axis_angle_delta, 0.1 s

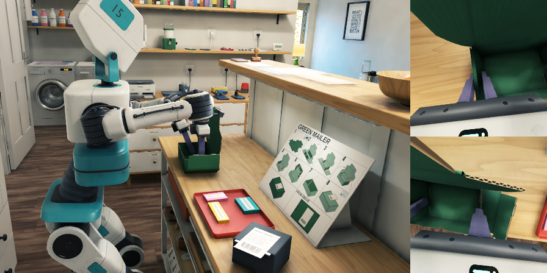R 436 60 866, 5 9 -99, -2 -100 -9, 0. L 436 273 831, 38 -3 -93, -2 -100 3, 21. Base. Camera 131 -1316 1400, 22 93 -29, 98 -22 3

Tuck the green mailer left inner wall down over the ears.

right position: 0.0 0.0 -0.9; rotation: -0.47 0.87 0.13 0.5
left position: 0.1 0.2 -0.9; rotation: 0.98 0.17 -0.07 1.3; gripper: 0.0
base: 0.0 0.0 0.0
